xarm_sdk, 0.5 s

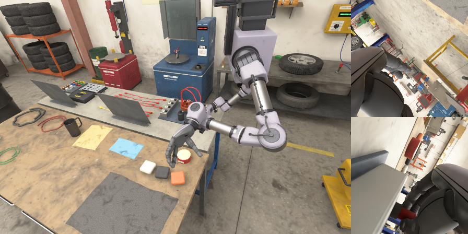R 274 -159 86, 97 1 -24, -1 100 0, 11, tips 13 34 124, 22 61 125, 5 61 126, -12 43 55, -28 40 51. L 319 586 446, -25 95 -18, -93 -19 30, 96, tips 15 12 123, 26 -105 124, 5 -106 125, -16 -106 122, -40 -102 103. Base. Camera 270 1049 1019, 12 -78 -61, -99 -9 -8
right.set_servo_cartesian([274.2, -158.5, 85.5, 179.6, 76.1, -179.7])
right.set_gripper_position(101)
right.move_thumb(12.9, 34.3, 123.5)
right.move_index(21.7, 60.8, 125.2)
right.move_middle(5.0, 60.5, 125.5)
right.move_ring(-11.8, 42.6, 55.5)
right.move_little(-27.8, 40.3, 51.2)
left.set_servo_cartesian([318.6, 586.1, 446.0, 120.3, 69.5, -136.5])
left.set_gripper_position(850)
left.move_thumb(15.0, 12.0, 123.1)
left.move_index(25.9, -105.4, 124.4)
left.move_middle(5.0, -106.2, 125.3)
left.move_ring(-16.1, -106.4, 121.7)
left.move_little(-39.7, -102.0, 103.2)
base.move(0.0, 0.0, 0.0)

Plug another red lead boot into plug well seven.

right.set_servo_cartesian([276.3, -157.0, 88.2, 182.3, 75.3, -177.3])
right.set_gripper_position(0)
right.move_thumb(17.6, 60.0, 112.8)
right.move_index(20.6, 45.4, 119.7)
right.move_middle(5.0, 46.3, 119.1)
right.move_ring(-11.6, 42.2, 55.8)
right.move_little(-27.6, 40.4, 51.2)
left.set_servo_cartesian([318.2, 585.3, 445.6, 120.3, 69.4, -136.5])
base.move(0.3, -0.1, 0.0)
